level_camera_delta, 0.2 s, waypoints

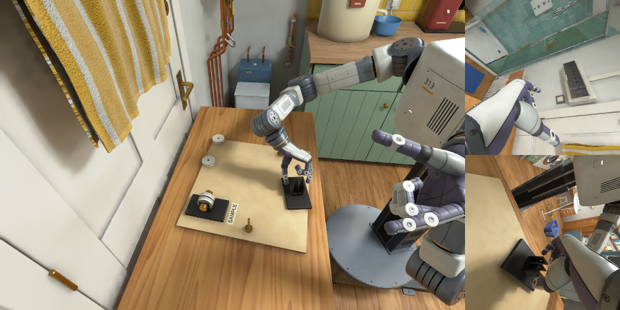R 189 661 527, 1 87 -50, 100 0 2, 35, tips 15 12 125, 15 81 125, 6 44 74, -10 40 66, -21 39 60. L 180 249 196, -98 -17 7, 12 -32 94, 72, tips 15 12 123, 15 -105 124, 6 -43 74, -10 -40 66, -21 -39 59. Camera 730, -3 71 70, 100 4 0

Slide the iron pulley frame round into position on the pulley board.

R500503500500500500501t500501499i501500500m500500500l500500500 L500500500500500500501t500500500i500500501m500499500r500500500l501500501
